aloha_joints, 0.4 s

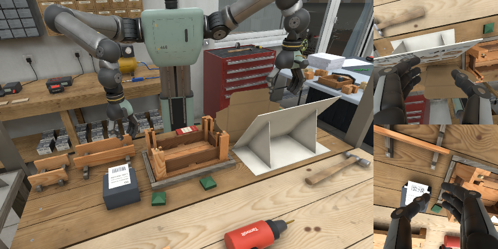R joints 109 37 -121 97 -69 15 24, 550 -230 1055, -3 3 -100, -57 82 4, 23, tips 0 -21 145, 23 20 147, 0 20 147, -23 20 147. L joints 138 45 -142 95 -73 30 -141, 541 384 1191, 0 0 -100, 0 -100 0, 64, tips 0 42 145, 23 -40 147, 0 -40 147, -23 -40 147. Torso joints 855. Base. Camera 1257 -44 1498, -86 7 -51, 10 99 -4
[2.405, 0.793, -2.479, 1.657, -1.278, 0.523, -2.460, 0.51, 0.000, 0.042, 0.145, 0.023, -0.040, 0.147, 0.000, -0.040, 0.147, -0.023, -0.040, 0.147, 1.908, 0.645, -2.110, 1.689, -1.197, 0.263, 0.413, 0.18, 0.000, -0.021, 0.145, 0.023, 0.020, 0.147, 0.000, 0.020, 0.147, -0.023, 0.020, 0.147, 0.855, 0.000, 0.000, 0.000]

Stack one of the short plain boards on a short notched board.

[2.408, 0.792, -2.479, 1.657, -1.280, 0.524, -2.460, 0.51, 0.000, 0.042, 0.145, 0.023, -0.040, 0.147, 0.000, -0.040, 0.147, -0.023, -0.040, 0.147, 1.919, 0.802, -2.237, 1.559, -1.163, 0.266, -0.298, 0.18, 0.000, -0.021, 0.145, 0.023, 0.020, 0.147, 0.000, 0.020, 0.147, -0.023, 0.020, 0.147, 0.854, 0.000, 0.000, 0.000]
